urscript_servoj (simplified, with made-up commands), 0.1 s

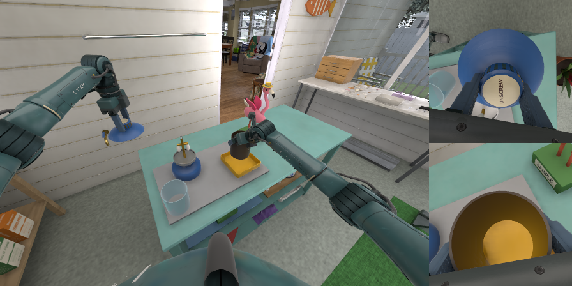R joints 54 22 -51 76 -142 59 19, 670 -106 167, 64 25 -73, 36 -93 0, 99. L joints 85 38 -63 51 -109 106 107, 594 378 299, 0 1 -100, 99 13 0, 52. Torso joints 465. Base. Camera 115 3 604, 77 2 -63, 3 -100 0
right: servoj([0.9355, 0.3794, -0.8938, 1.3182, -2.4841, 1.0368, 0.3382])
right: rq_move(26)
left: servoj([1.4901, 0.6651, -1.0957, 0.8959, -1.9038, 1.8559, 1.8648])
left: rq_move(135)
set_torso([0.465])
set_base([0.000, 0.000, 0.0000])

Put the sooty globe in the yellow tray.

right: servoj([0.8968, 0.3852, -0.8990, 1.2818, -2.5069, 0.9744, 0.3396])
right: rq_move(38)
left: servoj([1.4904, 0.6666, -1.0953, 0.8994, -1.9035, 1.8574, 1.8664])
left: rq_move(157)
set_base([0.000, 0.000, -0.0001])
